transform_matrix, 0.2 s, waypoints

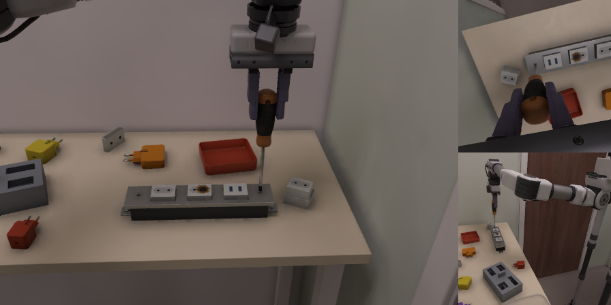R 771 -168 196, 0 0 -100, -36 93 0, 28. Base. Camera 208 -280 474, 81 24 -53, 30 -95 2
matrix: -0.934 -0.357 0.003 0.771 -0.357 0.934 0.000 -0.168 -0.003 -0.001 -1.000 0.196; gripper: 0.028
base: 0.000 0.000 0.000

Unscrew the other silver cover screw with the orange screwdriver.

matrix: -0.617 -0.787 -0.001 0.772 -0.787 0.617 -0.010 -0.169 0.008 -0.005 -1.000 0.192; gripper: 0.019
